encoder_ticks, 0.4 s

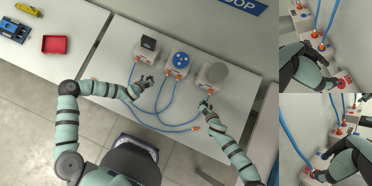R joints 68 67 -86 100 39 -25 -1, 579 -235 87, 68 -25 -69, 22 97 -14, 17, tips 13 19 105, 13 60 105, 5 36 62. L joints 78 50 -94 101 29 -53 37, 581 133 90, 66 38 -65, -39 91 13, 17, tips 13 -19 104, 13 -61 106, 6 -36 62. Torso joints 270. Base. Camera 287 47 1214, 17 7 -98, 41 -91 0
2823,2805,1075,3187,2494,1759,2033,17,13,19,105,13,60,105,5,36,62,2935,2620,977,3200,2376,1451,2471,17,13,-19,104,13,-61,106,6,-36,62,270,0,0,2048

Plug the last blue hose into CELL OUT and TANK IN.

2706,2811,1200,3326,2414,1497,2263,17,12,19,105,12,60,105,6,37,62,2881,2701,1007,3305,2432,1226,2636,17,13,-19,104,13,-61,106,6,-36,62,270,0,0,2048
